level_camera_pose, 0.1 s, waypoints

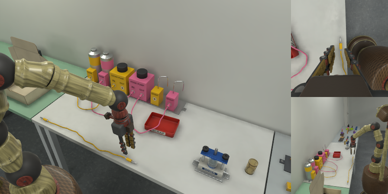R -85 858 695, 9 100 -2, -50 3 -86, 33. Base. Camera 954, 0 63 78, 100 0 0
R479715424509600498450503414033 B500500500

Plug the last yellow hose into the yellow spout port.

R479716423508600496448501414033
